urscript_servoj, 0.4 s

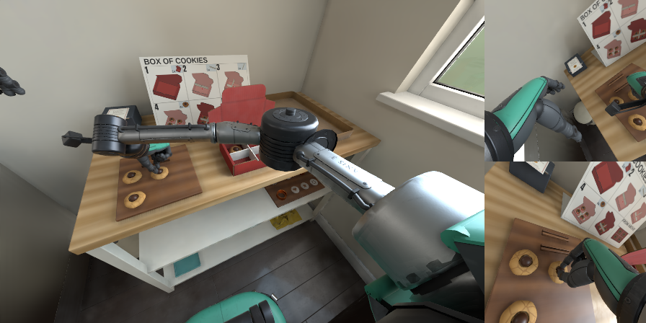R joints 90 1 -90 74 46 -90 94, 563 90 40, -1 0 -100, 94 -34 -1, 0, tips 15 34 124, 16 55 126, 7 43 75, -10 41 66, -22 39 60. L joints 101 62 -62 103 74 -90 37, 543 278 284, 1 -1 -100, -100 0 -1, 96, tips 15 12 123, 21 -106 124, 4 -106 125, -13 -107 122, -28 -104 102. Torso joints 227. Base. Camera 144 -30 430, 65 -27 -71, -34 -94 5
servoj([1.5774, 0.0136, -1.5719, 1.3001, 0.8004, -1.5771, 1.6438]) # right
rq_move(255) # right
set_thumb([0.015, 0.034, 0.124]) # right
set_index([0.016, 0.055, 0.126]) # right
set_middle([0.007, 0.043, 0.075]) # right
set_ring([-0.010, 0.041, 0.066]) # right
set_little([-0.022, 0.039, 0.060]) # right
servoj([1.7622, 1.0874, -1.0851, 1.7966, 1.2977, -1.5647, 0.6448]) # left
rq_move(0) # left
set_thumb([0.015, 0.012, 0.123]) # left
set_index([0.021, -0.106, 0.124]) # left
set_middle([0.004, -0.106, 0.125]) # left
set_ring([-0.013, -0.107, 0.122]) # left
set_little([-0.028, -0.104, 0.102]) # left
set_torso([0.227])
set_base([0.000, 0.000, 0.0000])

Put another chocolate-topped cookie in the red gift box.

servoj([1.5814, 0.0271, -1.5697, 1.3225, 0.8023, -1.5598, 1.6129]) # right
rq_move(247) # right
set_thumb([0.015, 0.032, 0.124]) # right
set_index([0.015, 0.063, 0.126]) # right
set_ring([-0.010, 0.040, 0.066]) # right
set_base([0.000, 0.000, -0.0001])
